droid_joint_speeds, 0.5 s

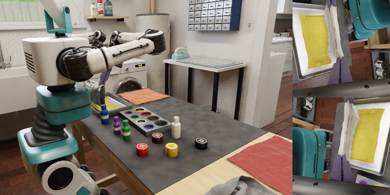R joints 101 12 -88 103 -55 83 5, 257 47 161, -40 12 -91, 91 -5 -41, 2. L joints 104 62 -92 122 -53 102 -27, 264 229 164, -42 -11 -90, -91 4 42, 2. Torso joints 320. Base. Camera -216 -977 448, 57 76 -31, 79 -61 -3

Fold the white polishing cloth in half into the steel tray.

[-0.03, 0.00, -0.03, 0.06, -0.04, -0.06, 0.03, 0.96, -0.04, 0.04, -0.01, 0.07, -0.03, -0.04, 0.00, 0.96, 0.000, 0.000, 0.000, 0.000]
